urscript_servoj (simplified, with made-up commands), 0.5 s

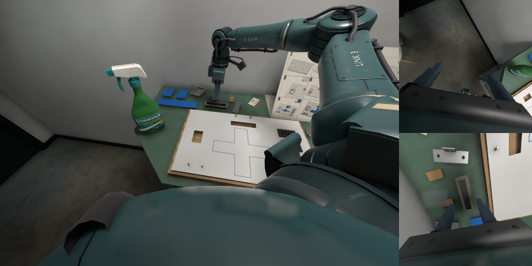R joints 112 54 -123 79 -74 79 -29, 519 -392 71, -1 0 -100, -74 67 0, 52. L joints 140 68 -99 120 -80 99 -122, 396 301 309, 46 7 -88, 14 -99 -1, 105. Torso joints 305. Base. Head -31 49. Camera 96 -41 417, 56 -34 -76, -52 -86 0
right: servoj([1.9631, 0.9430, -2.1498, 1.3719, -1.2915, 1.3788, -0.5007])
right: rq_move(135)
left: servoj([2.4378, 1.1861, -1.7278, 2.0872, -1.3897, 1.7300, -2.1275])
left: rq_move(12)
set_torso([0.305])
set_base([0.000, 0.000, 0.0000])
set_head([-0.5436, 0.8635])

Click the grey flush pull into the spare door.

right: servoj([1.9411, 0.9445, -2.1560, 1.3753, -1.3033, 1.3563, -0.4896])
left: servoj([2.4385, 1.1851, -1.7275, 2.0863, -1.3893, 1.7309, -2.1276])
set_base([0.000, 0.000, -0.0001])
